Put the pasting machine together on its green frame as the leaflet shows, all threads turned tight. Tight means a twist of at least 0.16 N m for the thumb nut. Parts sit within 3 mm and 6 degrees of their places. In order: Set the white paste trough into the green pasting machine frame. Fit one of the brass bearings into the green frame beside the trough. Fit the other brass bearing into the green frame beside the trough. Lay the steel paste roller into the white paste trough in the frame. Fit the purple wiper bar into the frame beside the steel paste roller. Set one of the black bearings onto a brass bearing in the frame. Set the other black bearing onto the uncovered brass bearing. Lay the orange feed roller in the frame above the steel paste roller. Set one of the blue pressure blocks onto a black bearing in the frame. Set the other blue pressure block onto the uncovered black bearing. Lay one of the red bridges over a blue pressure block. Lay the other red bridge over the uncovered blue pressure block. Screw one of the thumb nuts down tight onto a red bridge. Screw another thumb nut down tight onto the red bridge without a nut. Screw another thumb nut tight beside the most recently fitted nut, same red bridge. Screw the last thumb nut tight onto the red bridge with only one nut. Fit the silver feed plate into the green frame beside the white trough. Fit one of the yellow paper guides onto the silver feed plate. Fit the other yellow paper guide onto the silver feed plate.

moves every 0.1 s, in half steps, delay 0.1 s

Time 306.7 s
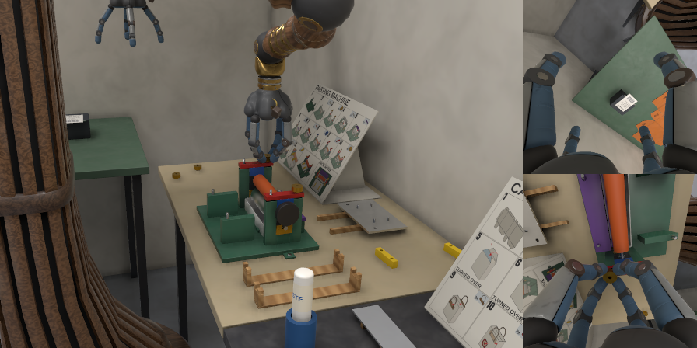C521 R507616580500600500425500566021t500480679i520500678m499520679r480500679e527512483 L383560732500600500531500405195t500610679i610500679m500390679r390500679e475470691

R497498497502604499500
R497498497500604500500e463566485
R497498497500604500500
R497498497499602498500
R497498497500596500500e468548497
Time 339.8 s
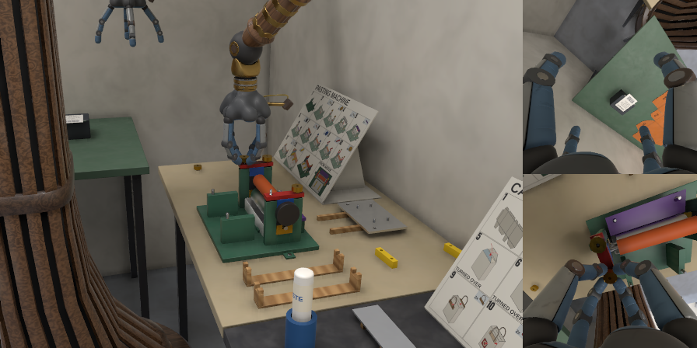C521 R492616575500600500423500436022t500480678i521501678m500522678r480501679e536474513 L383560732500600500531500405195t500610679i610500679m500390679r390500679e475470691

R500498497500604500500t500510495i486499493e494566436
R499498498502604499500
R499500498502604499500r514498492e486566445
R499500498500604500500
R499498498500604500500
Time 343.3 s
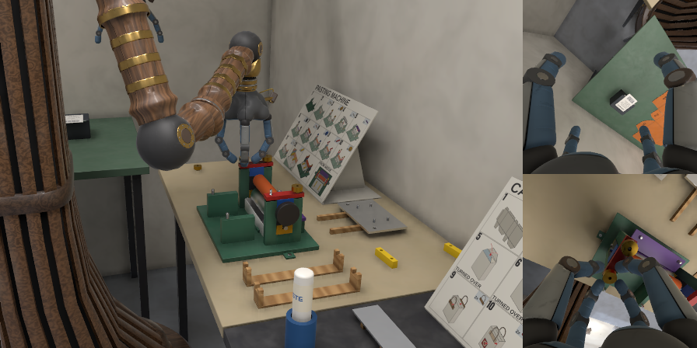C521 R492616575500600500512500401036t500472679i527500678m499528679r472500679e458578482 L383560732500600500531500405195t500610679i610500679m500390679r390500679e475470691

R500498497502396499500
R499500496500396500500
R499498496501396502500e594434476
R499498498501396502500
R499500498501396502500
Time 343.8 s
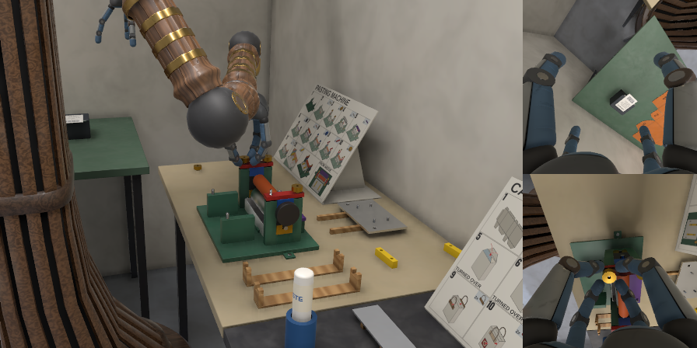C521 R493616575501600500590499457036t500472679i527500679m500528679r472500679e483563472 L383559732500600500531500405195t500610679i610500679m500390679r390500679e475470691

R499500498500396500500e587422496
R500498497500396500500
R499498496500398503500
R499498496500398503500e569420511
R497498497500396500500
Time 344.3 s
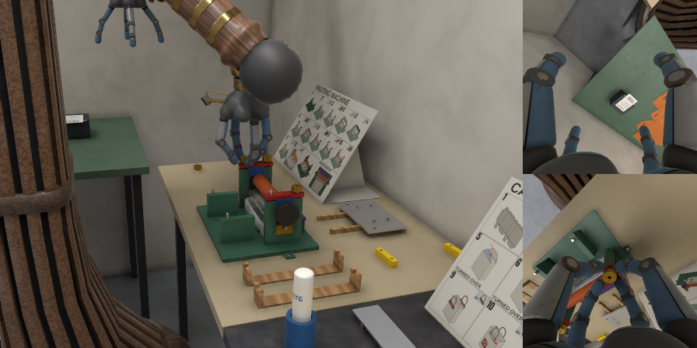C521 R492616575500600500585500553036t500472679i528500679m500528679r472500679e506542472 L383560732500600500531500405195t500610679i610500679m500390679r390500679e475470691

R499498498500396500500
R500500497501396502500e556420528
R500498497501398502500
R499498498500398500500
R499498498500396500500
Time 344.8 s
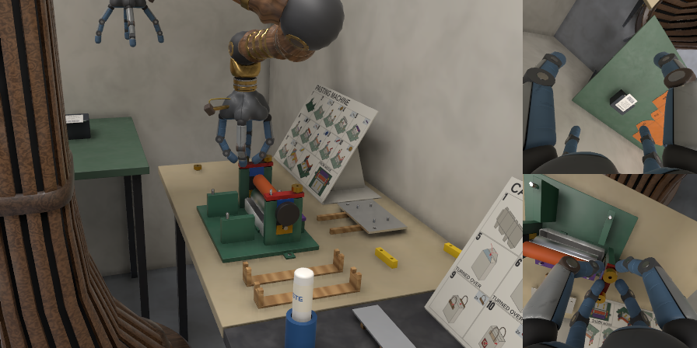C521 R493616575501600501500499600036t500472679i528500679m500528679r472500679e522520478 L383560732500600500531500405195t500610679i610500679m500390679r390500679e475470691

R499498496498396501500e538420544
R499498496500396500500
R499498498500396500500
R499498498500398500500e523428557
R499498498500398500500
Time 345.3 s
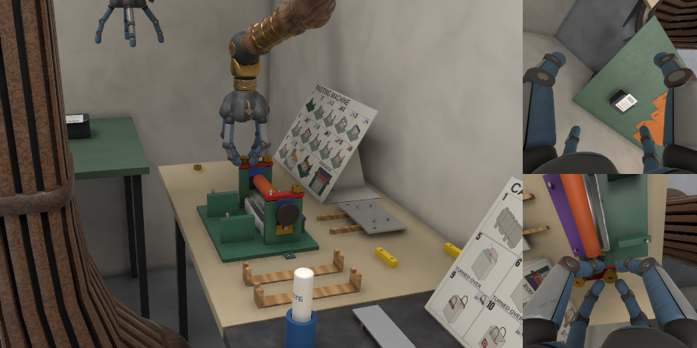C521 R493616575500600500421500561036t500472679i528500679m500528679r472500679e532499491 L383560732500600500531500405195t500610679i610500679m500390679r390500679e475470691

R499498496500396500500
R497498497500396500500e512430562
R499498498500396500500
R499498498500396500500t500505500i494500500m500494500r504500500
R499500496500398500500
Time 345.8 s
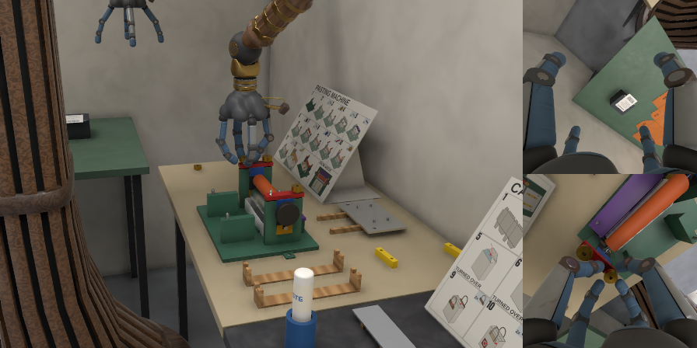C521 R493616575500600501410501456036t500472679i527500679m500528679r472500679e536479507 L383560732500600500531500405195t500610679i610500679m500390679r390500679e475470691

R499500496500398500500t500505500i494500499m500494499r505500500e492438576
R499498498500396500500t500505500i494500499m500494499r505500500
R499498498499416498500t500505500i494500499m500499499r505500500
R499498498499460498500t500503500i499499500r505500500e496486522
R497498497500506500500t500503498i494496497m500494497r505501497e506524471
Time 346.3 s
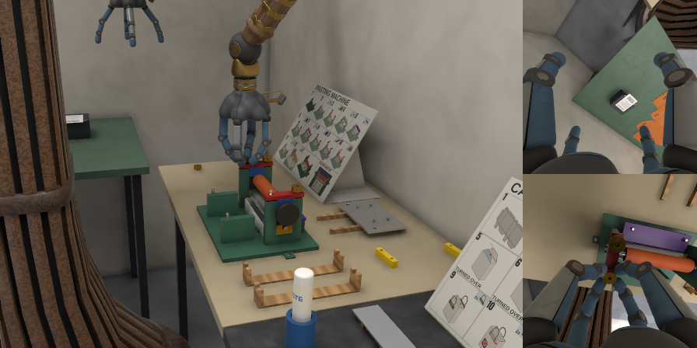C521 R493616575501600500476500403024t500480680i522504680m500523679r478499680e534464526 L383560732500600500531500405195t500610679i610500679m500390679r390500679e475470691

R497500497501546502500t500506496i488495494m500487495r510501494e511548440
R499500496501570502500t500509495i485500492m500483492r513500492
R497498497500586500500t500510495i485502492m499484492r513499493
R499498498500598500500m499485492
R499498498502602499500
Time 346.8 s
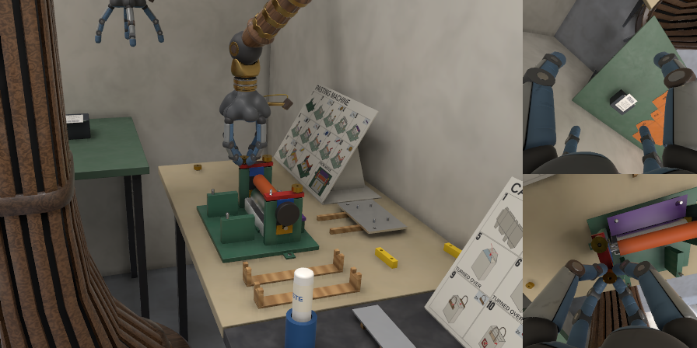C521 R492616575500600500427500432021t500480679i520501679m500521679r479499678e536474513 L383559732500600500531500405195t500610679i610500679m500390679r390500679e475470691

R499498498502604499500i486502492
R499498498502604499500m499485492r513499493e490566440
R499498498502604499500
R499498498500604500500
R499498498500604500500i486503493r513499493e478570450
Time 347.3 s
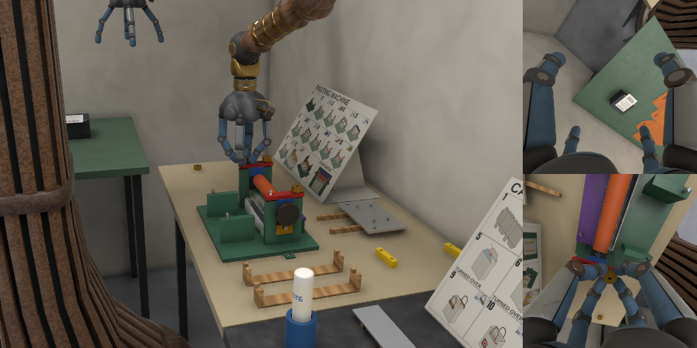C521 R492616575500600500403500526021t500480679i520502679m500521679r479499678e534493495 L383560732500600500531500405195t500610679i610500679m500390679r390500679e475470691

R499498498502602499500
R499498498502602499500
R499498498502604499500e466572461
R499498498502604499500
R500498500502604499500
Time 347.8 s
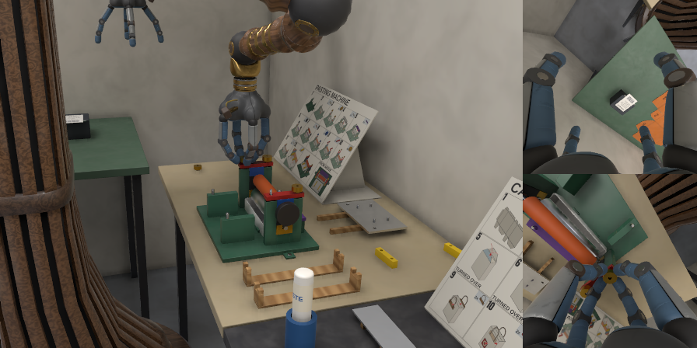C521 R492616575500600500460500592021t500480679i520502679m500521679r479499678e526514481 L383559732500600500531500405195t500610679i610500679m500390679r390500679e475470691

R500498500500604500500
R500498497500604500500i486504492r513499493e449574476
R500498497500604497500
R500498497500596497500e454558487
R500498497502586499500e464542492
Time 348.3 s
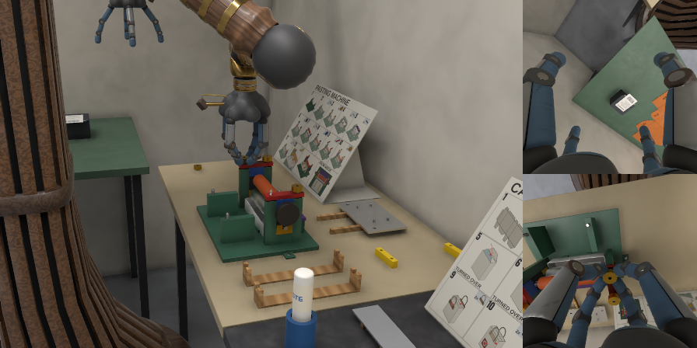C521 R492616575500600500564500577021t500480679i520503679m499521679r479498678e511536473 L383560732500600500531500405195t500610679i610500679m500390679r390500679e475470691

R500498497500582500500
R500498497500590500500
R500498497499600498500
R500498497500604497500e425570505
R500498497500604497500
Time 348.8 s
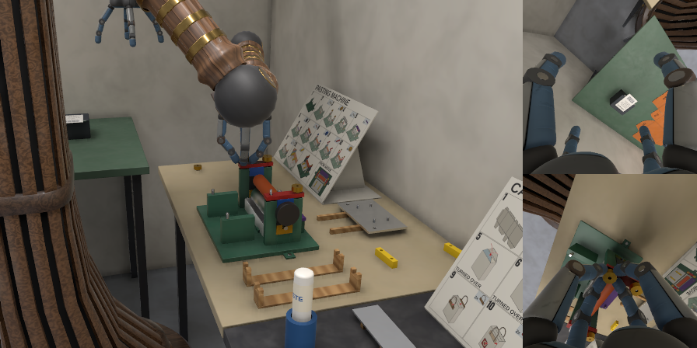C521 R492616575500600500600500498021t500480679i520503679m499520679r479498678e495553471 L383560732500600500531500405195t500610679i610500679m500390679r390500679e475470691

R499498496500604500500
R499498496500602500500
R499498496499602498500e416558531
R499498496499604498500t500507496i491502495m501489494r509500495
R499498496499604498500t500502499i497501499m500497499r503500499
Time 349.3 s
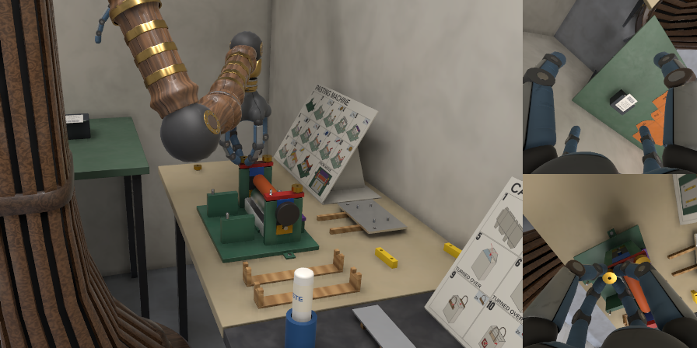C521 R492616575499600501551501414021t500480679i519503678m499520679r479498678e470571476 L383560732500600500531500405195t500610679i610500679m500390679r390500679e475470691

R497498497499592498500t500499500i501500500m500501500r499500500e425536542
R497498497499554498500t500499500i502500500m500502500
Rt500499499m500502499r499500499
Rt500498500i502500500m500502500r498500500
Rt500494500i506500500m500505501r494500500
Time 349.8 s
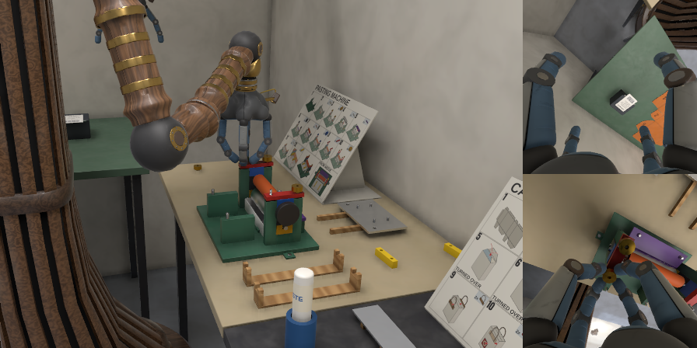C521 R492616575500600500499500400025t500477679i522503679m499522679r477498679e455579483 L383560732500600500531500405195t500610679i610500679m500390679r390500679e476470691

Rt500495500i506499500m501505500r495501500
Ri504498500r497502500
R497498497500486500500i502498500
R497498497500446500500
R499500498500412500500i500499500
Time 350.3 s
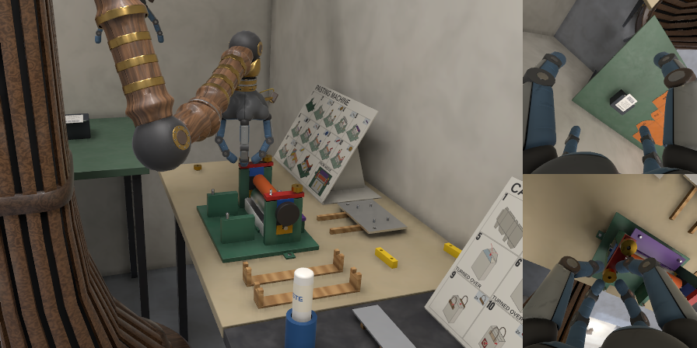C521 R492616575500600500510500400036t500472679i528501679m500527678r472500679e456579483 L383560732500600500531500405195t500610679i610500679m500390679r390500679e475470691

R500500497500398500500e595452462
R500498497501396502500
R500498497501396502500
R499498498501396502500e594432476
R497498500501396502500
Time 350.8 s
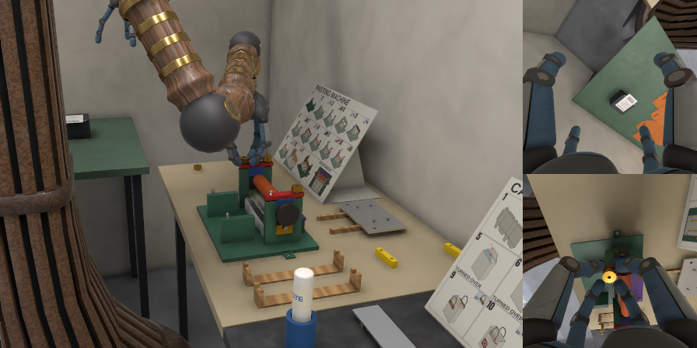C521 R493616575501600499588499453036t500472679i528500679m500528678r472500679e479566474 L383559732500600500531500405195t500610679i610500679m500390679r390500679e476470691

R499498498501396502500
R499500496501396502500e584422495
R499500496501398502500
R497498497500398503500
R499498498498396501500e570418516
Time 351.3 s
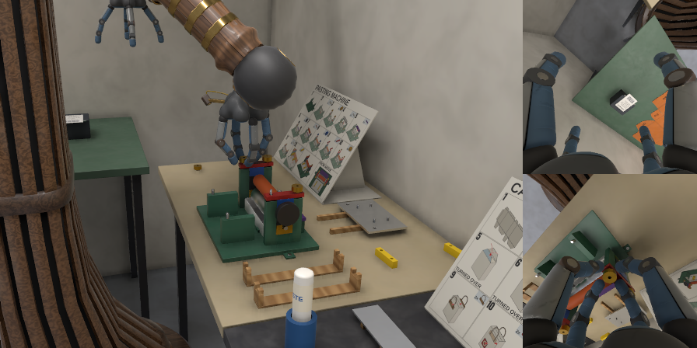C521 R492616575501600500591499541036t500472679i528500679m500528678r472500679e503545471 L383560732500600500531500405195t500610679i610500679m500390679r390500679e475470691

R499498498500396500500
R499498496501396502500
R497498497500398503500e555420526
R499498498498398501500
R499498498500396500500
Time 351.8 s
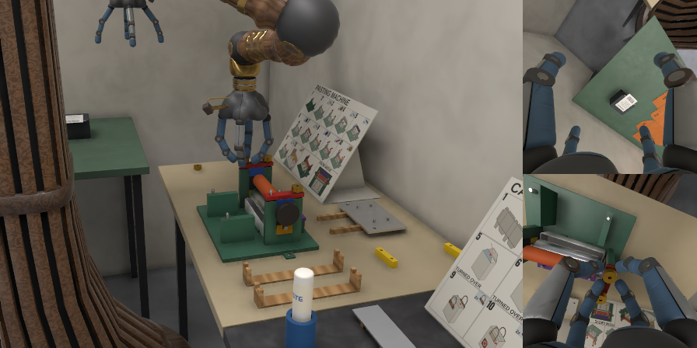C521 R492616575501600500504500600036t500472679i528500679m500528678r472500679e521522478 L383560732500600500531500405195t500610679i610500679m500390679r390500679e475470691

R500498497501396502500e539422538
R500498497500396500500
R499498498500396500500
R497498497498398501500e526426551
R499500496498398501500
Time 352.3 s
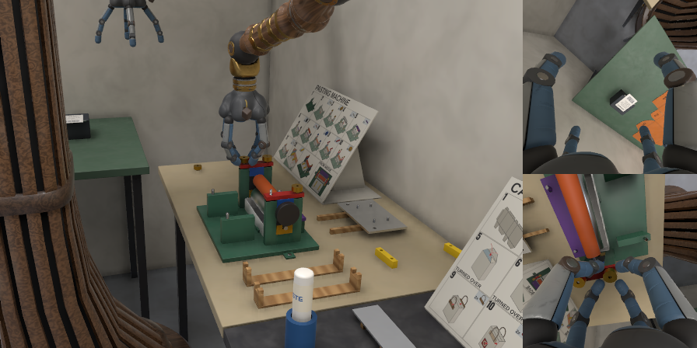C521 R492616575501600500417500556036t500472679i528500679m500528678r472500679e531501489 L383560732500600500531500405195t500610679i610500679m500390679r390500679e475470691

R500500497500396500500
R499498498500396500500e515430559
R497496503501396502500
R499498498500396500500t500504500i496500500m500497500r503500500
R499498496500396500500t500505500i495500500m500496500r504500500e500432569
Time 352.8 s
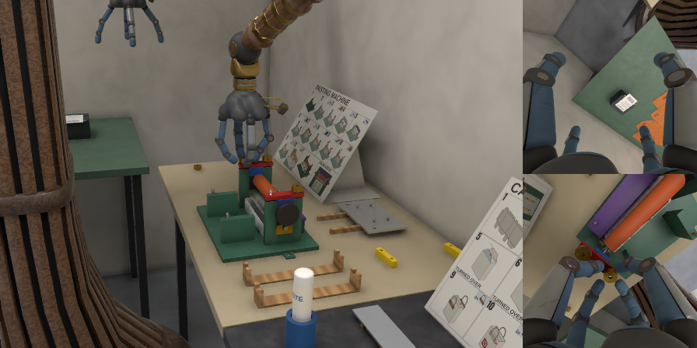C521 R492616575500600500408500460036t500472679i527500679m500528678r472500679e536482505 L383560732500600500531500405195t500610679i610500679m500390679r390500679e475470691

R499498496500398500500t500506500i495500500r505500500
R499498498500398500500t500506500i495500500m500496500r505500500
R497500497500410500500t500506500i495500500m500496500r505500500
R499498498500450500500t500506499i499500499m500496500r505500500e494476532
R499498498498496501500t500502499i497499499m500499500r501500500e502516485
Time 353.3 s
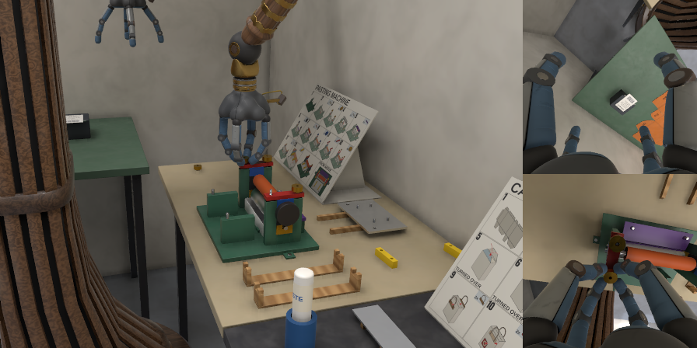C521 R492616575501600501475501403024t500480680i522501680m500523679r478500679e535466524 L383560732500600500531500405195t500610679i610500679m500390679r390500679e475470691

R499500496498540501500t500505497i491499496m501492496r507500496e509546447
R499500496500570500500t500508495i486500493m500487493r511500493
R499500496502586499500t500509495i486501493m499487493r512500493
R497498497502598499500t500509495i486502493m499487493r513500493
R497498497502604499500t500510494i485502492m499485492r514499492
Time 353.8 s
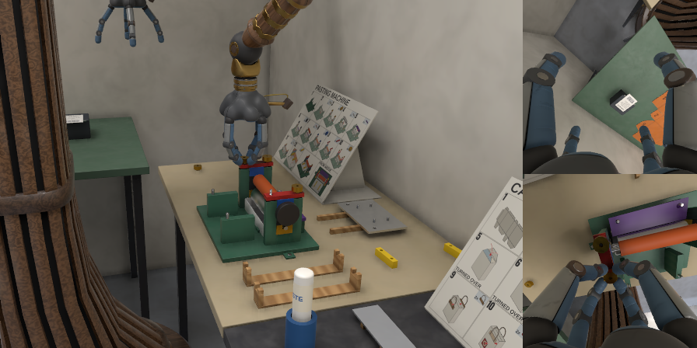C521 R493616575500600500429500430021t500481679i520499679m500522679r480500678e536476512 L383559732500600500531500405195t500610679i610500679m500390679r390500679e475470691

R497498497500604500500t500510495e494562439
R496498498500604500500
R496498498502604499500i485502492
R496498498502602499500
R496498498502602499500e478568450
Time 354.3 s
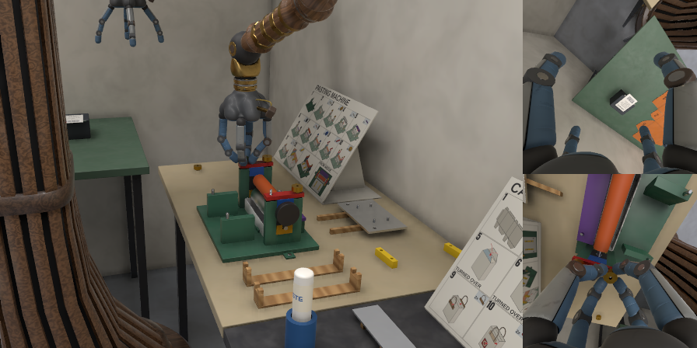C521 R493616575500600500403500524021t500481679i520500679m500522678r480500678e534495494 L383559732500600500531500405195t500610679i610500679m500390679r390500679e475470691

R497498500502604499500
R497498500501604502500
R497496500503604500500e463572458
R497498500502604499500
R498498501502604499500i485503492r513499493
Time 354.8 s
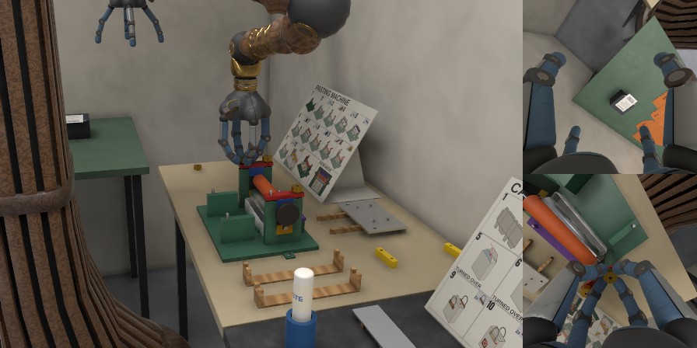C521 R492616574500600500468500595021t500481679i520499679m500522678r480500678e525515481 L383559732500600500531500405195t500610679i610500679m500390679r390500679e475470691

R498496501502604499500
R498498501502596499500e452570479
R500498500500586500500
R500496500500584500500e464548492
R500496500500590497500e459550493
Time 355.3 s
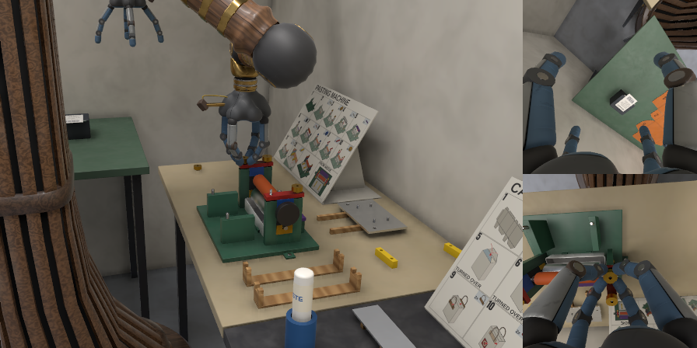C521 R492616575499600500557501582021t500481679i520500679m500522678r480499678e511535473 L383559732500600500531500405195t500610679i610500679m500390679r390500679e475470691

R500498500500598497500
R502498499502604499500e431572494
R502496499500604497500
R502498499500604497500
R502498499500604497500
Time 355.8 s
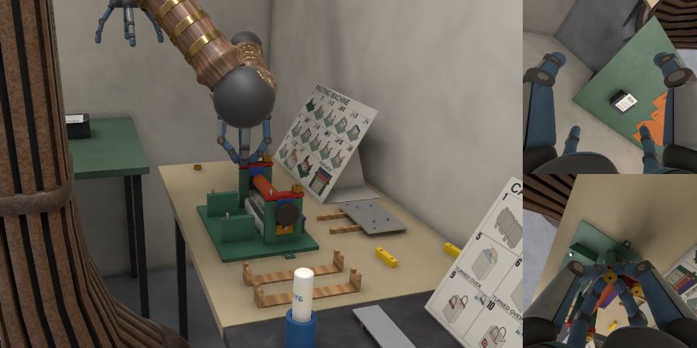C521 R492616575500600500600500500021t500481679i520500679m500521678r480499678e495553471 L383559732500600500531500405195t500610679i610500679m500390679r390500679e475470691

R500496497500604497500e415566519
R500498497499604498500
R500498497499604498500
R499496496500604497500t500508496i489503495m499490495r510500495e413552537
R499498496500604497500t500503498i496501498m500496498r504500498
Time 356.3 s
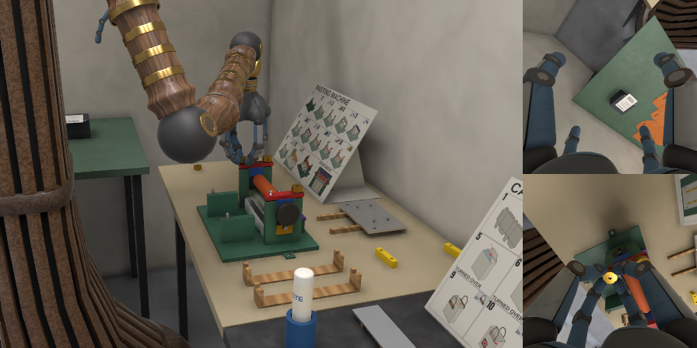C521 R492616575500600500553501415021t500481679i520500679m500521678r480499678e469572477 L383560732500600500531500405195t500610679i610500679m500390679r390500679e475470691

R499498496499596498500t500499500i501500500m500501500r499500500
R499498496497558500500t500499500m500501500r499500500
R499498496499518498500t500499500i502500500m500502500r499500500
Rt500498500i502500500m500503500r498500500
Rt500494499i505500500m500506500r495500500
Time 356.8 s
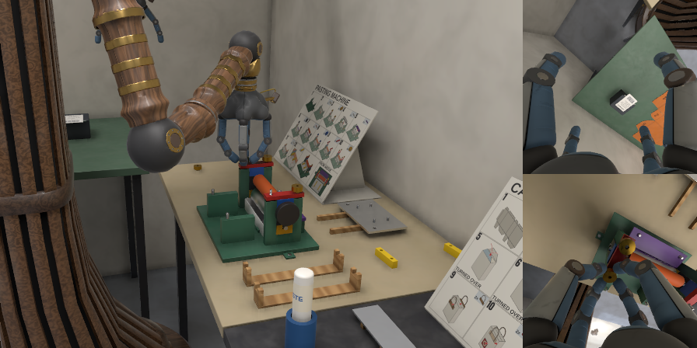C521 R492616575500600500499500400026t500478680i522499679m500523678r477499679e453580485 L383560732500600500531500405195t500610679i610500679m500390679r390500679e476470691

Rt500493499r494500500
Rt500496499m500502500r496501500
Rt500499500r499501500
R499500498500476500500
R499500498500434500500
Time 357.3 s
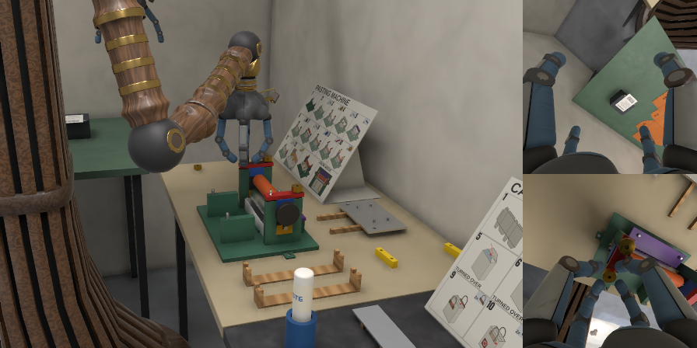C521 R492616575501600500502500400036t500472679i527499679m500528678r472500679e453580484 L383560732500600500531500405195t500610679i610500679m500390679r390500679e475470691

R499498498500406500500e583460461
R500498497501398502500
R500498497501396502500
R497498497501396502500e594440471
R497498497501398502500
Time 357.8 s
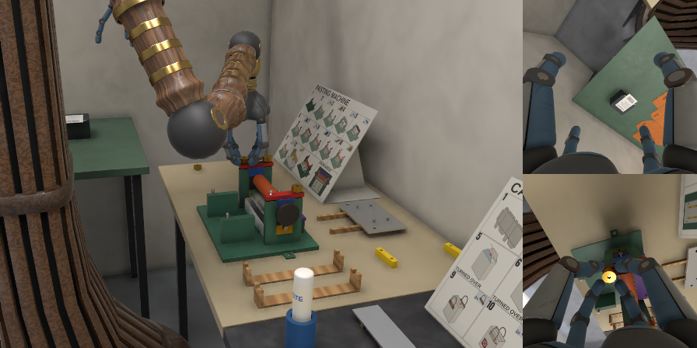C521 R493616575501600500580499440036t500472679i527499679m500528678r472500679e474569475 L383560732500600500531500405195t500610679i610500679m500390679r390500679e476470691

R499500498501398502500
R499500498500398500500e588426491
R497498497498398501500
R497498497500398503500
R497498497500398503500e573420505
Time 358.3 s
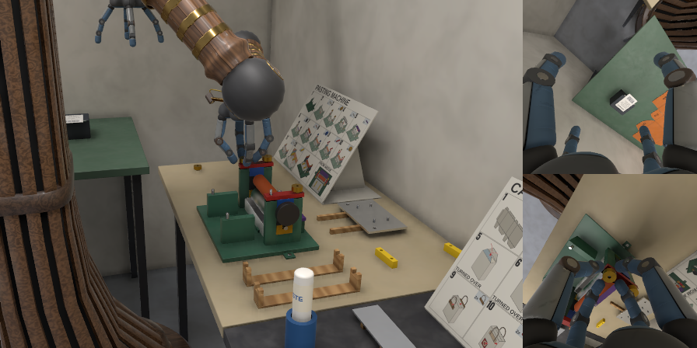C521 R492616575501600499594499535036t500472679i527499679m500528678r472500679e499550472 L383560732500600500531500405195t500610679i610500679m500390679r390500679e475470691

R500498497501398502500
R500498497501398502500
R499498498500398503500
R497498497498398501500e558420529
R499500498500398500500
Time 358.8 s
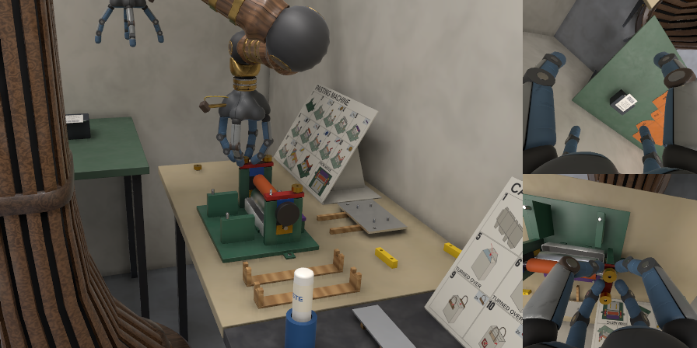C521 R492616575500600500531500595036t500472679i527499679m500528678r473500679e517529475 L383560732500600500531500405195t500610679i610500679m500390679r390500679e475470691

R499498498501398502500
R499498496501398502500e540420537
R499498496500398500500
R499498498500398500500
R499498498498398501500
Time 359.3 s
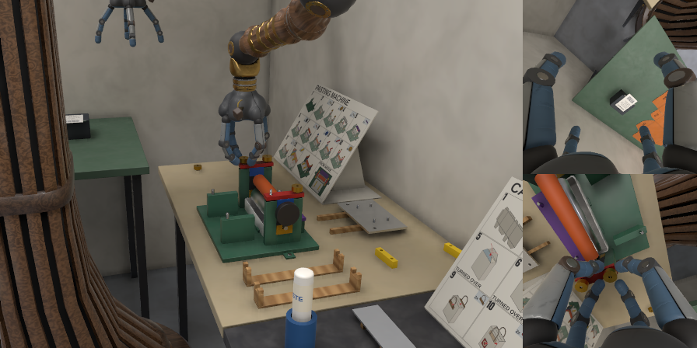C521 R492616575501600500437500578036t500472679i527499679m500528678r472500679e529506486 L383559732500600500531500405195t500610679i610500679m500390679r390500679e475470691

R500498497498398501500
R499498498500398500500e520426557
R497498497500396500500
R499498496500398500500
R499500496500398500500t500505500i494501500m500496501r505500500
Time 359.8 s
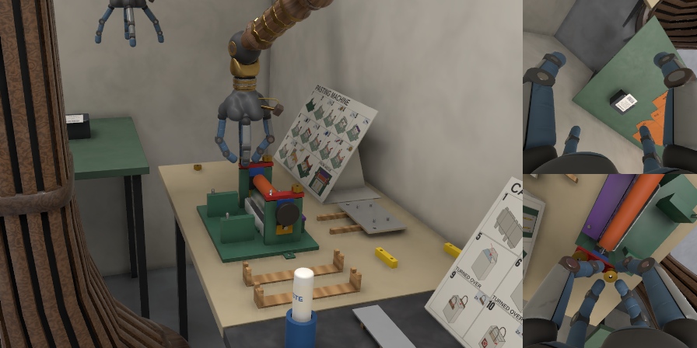C521 R492616575501600500402501479036t500472679i527499679m500528678r472500679e536487501 L383560732500600500531500405195t500610679i610500679m500390679r390500679e475470691

R497500497500398500500
R499498498498398501500t500505500i494500499m500495500r505500500
R499498498498398501500t500505500i493500499m500494499r505500500e494436575
R499498498500422500500t500505500i499500499m500494500r505500500
R499498498501464502500t500505500m501500500r501500500e498486513
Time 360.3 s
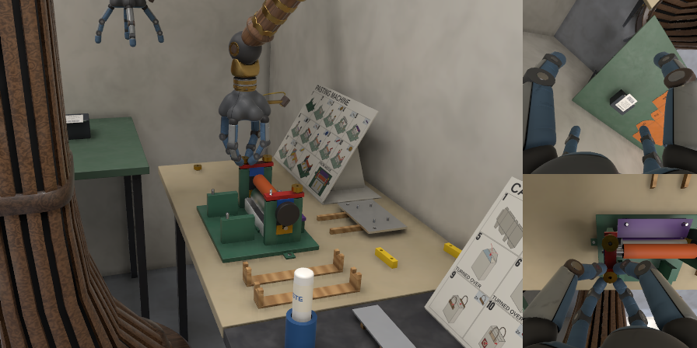C521 R492616575500600500462500408024t500479679i521501680m499523679r478500679e536470519 L383560732500600500531500405195t500610679i610500679m500390679r390500679e475470691

Rt500504497i492499496m501493496r507500496
Rt500511493i479499490m500481489r517500490
Rt500517489i471499483m501471483r527500484
Rt500519488i470499481m501470481r528500482
R497498500i471500482r528501482
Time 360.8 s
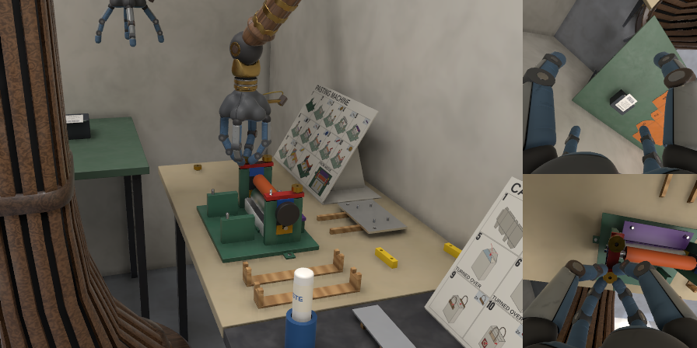C521 R492616575500600500470500405020t500481678i520501679m499521679r480499678e536468520 L383559732500600500531500405195t500610679i610500679m500390679r390500679e475470691

Rt500518489m501472482
R499498498500506500500
R499498498500544500500
R497498497500586500500
R497498497500604500500
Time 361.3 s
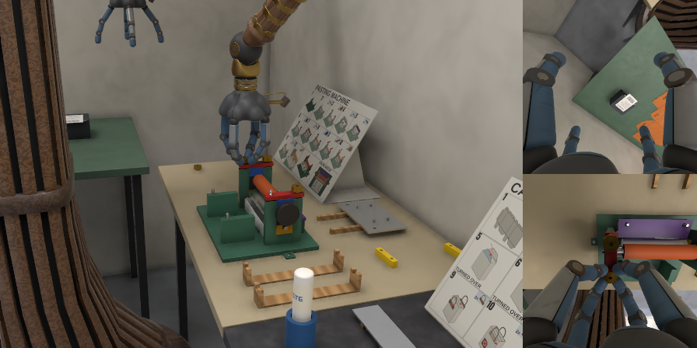C521 R492616575500600499448499415020t500482678i520500679m500521679r480500678e536471518 L383560732500600500531500405195t500610679i610500679m500390679r390500679e475470691

R497498497502606499500
R496498498502606499500
R497498500500606500500
R497498500500606500500
R497498500502606499500i471502481r527499483
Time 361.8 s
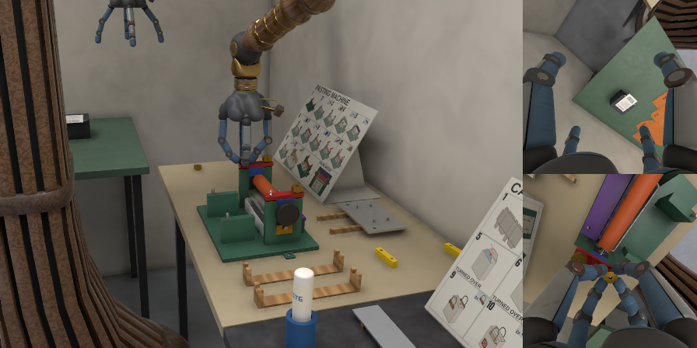C521 R493616575500600499400500500020t500481678i520500679m501521678r481501678e535489499 L383559732500600500531500405195t500610679i610500679m500390679r390500679e475470691

R497498500502606499500e478568448
R497498500502604499500
R497498500500604500500
R497496500500606500500
R497496500502606499500e461574459
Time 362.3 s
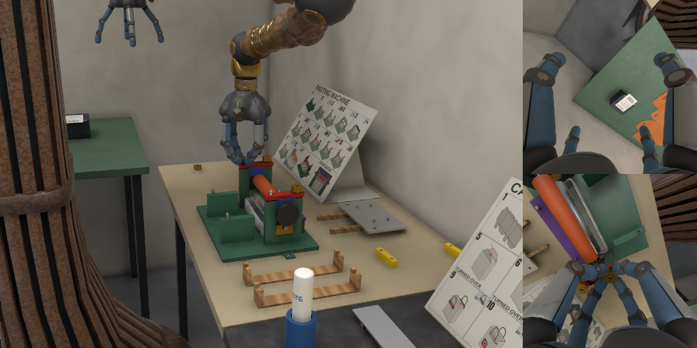C521 R492616575499600499448500586020t500481678i520500679m500520678r481500678e528510484 L383559732500600500531500405195t500610679i610500679m500390679r390500679e475470691

R497498500502604499500i471503481m499472482
R498498501502604499500
R498496501502606499500
R498496501500606500500e443576481
R498498501500600500500
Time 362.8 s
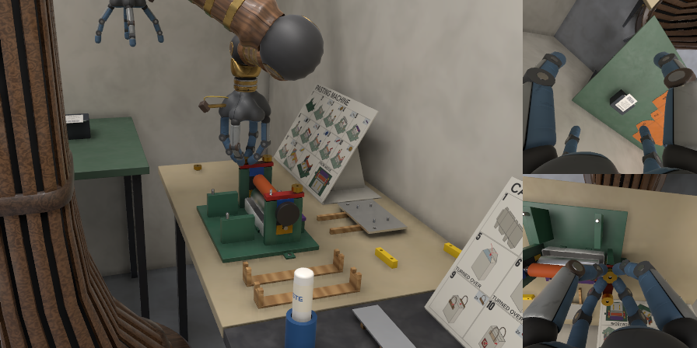C521 R492616575499600500546500589020t500481678i520500679m500520678r480500678e514532474 L383559732500600500531500405195t500610679i610500679m500390679r390500679e475470691

R500496500500576497500
R500496500500550497500
R500498500500540500500
R500496500500538500500
R500496500500538497500
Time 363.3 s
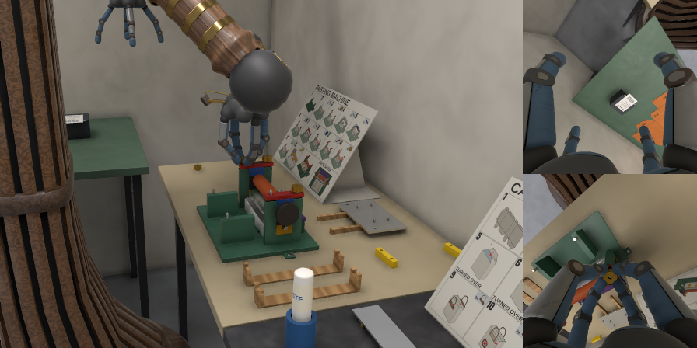C521 R492616575499600500589501546020t500481678i520500679m500520678r480499678e502546471 L383559732500600500531500405195t500610679i610500679m500390679r390500679e475470691

R500496500500536497500e479522503
R500496500502536499500i471504482
R500496500500538500500
R500496500500538500500
R500496500500536497500t501518489i471506481m497472482r527497483
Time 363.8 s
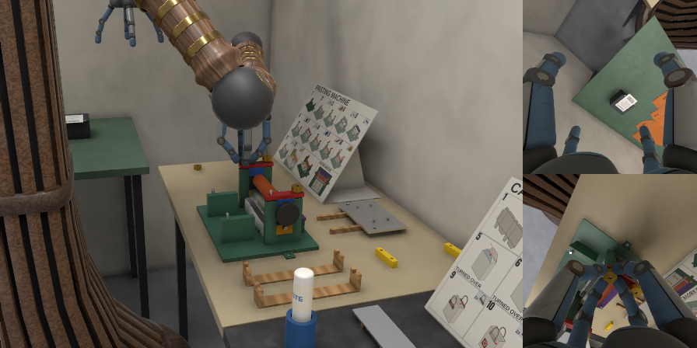C521 R492616575499600500599501511020t500481678i520498679m502520678r481502678e494554471 L383559732500600500531500405195t500610679i610500679m500390679r390500679e475470691

R500496500500528497500
R500496500500518500500t501518489i471509481m495472482r527495483
R499500498500498500500
hold
hold
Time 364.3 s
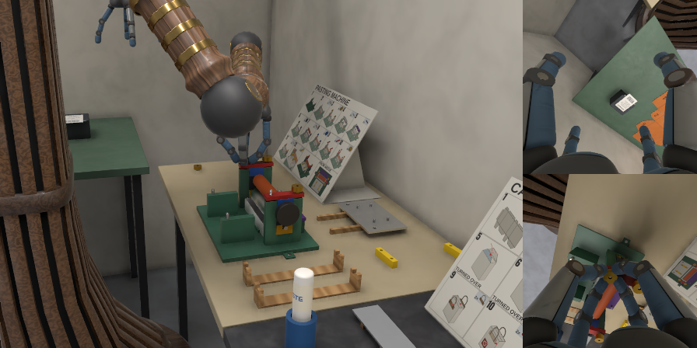C521 R492616575499600500600501497020t500481678i520499679m502520678r480502678e489558472 L383559732500600500531500405195t500610679i610500679m500390679r390500679e475470691

Rt501518489i471509481m495472482r527494483
hold
Rt501515491i474507484m496476485r523496486
Rt500507497i489504495m498489495r510498495
Rt500499500i500499500m500501500r500501500
Rt500499500i501500500r499500500
Rt500499499i502500499m500501499r499500499
Rt500498499i502501499m500502499r499499499
Rt500496500i505501500m500504500r496499500
Rt500495500m499505500r495498500
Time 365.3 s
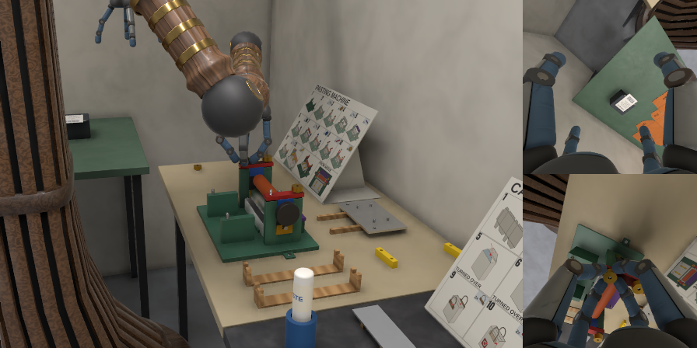C521 R492616575499600500600501498025t500478678i522498678m502523678r478502678e490558472 L383560732500600500531500405195t500610679i610500679m500390679r390500679e475470691

Rt500497501m499504501
Ri502501500m498503501r498499500
Ri501501500
hold
R499498496t500499500
R499494496m499502501
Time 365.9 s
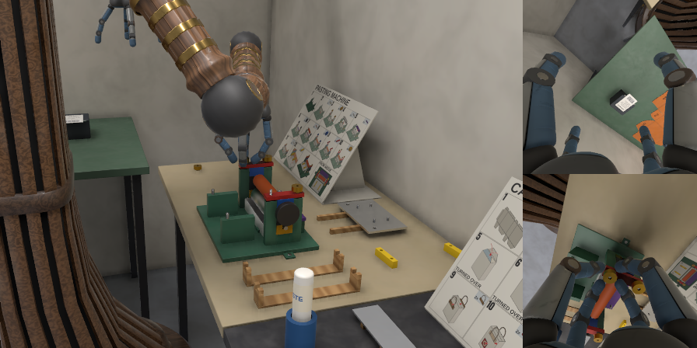C521 R492616575499600500600500497034t500474679i527500679m500527678r473500678e490558472 L383560732500600500531500405195t500610679i610500679m500390679r390500679e475470691

R499486498m500500501
R497470500m500499500e532476506
R494454505500496500500t500498500i502500500m500501500r498500501e563450511
R486458526500488500500t500496500i504500500m500503500r496500501e567452534
R473474551500480500500e570454561
